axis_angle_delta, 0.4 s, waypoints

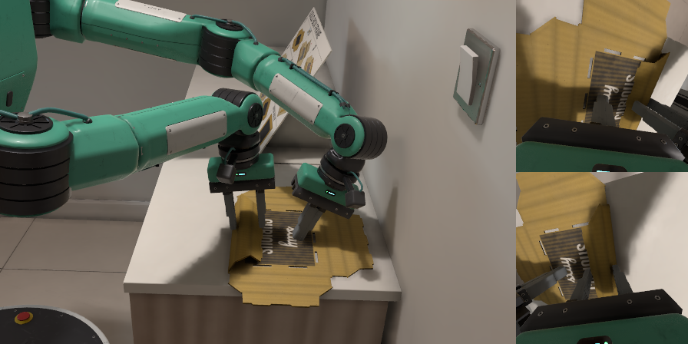R 603 107 834, 12 3 -99, -93 -34 -12, 40. L 694 136 815, -38 -15 -91, -86 -32 41, 0. Base. Camera 906 -693 1389, -30 83 -47, 93 35 3

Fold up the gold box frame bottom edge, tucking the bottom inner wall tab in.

right position: 0.6 0.1 0.1; rotation: 0.38 -0.92 0.00 0.7; gripper: 4.0
left position: -0.6 -0.1 -1.9; rotation: 0.11 0.98 -0.15 0.8
base: 0.0 0.0 0.0
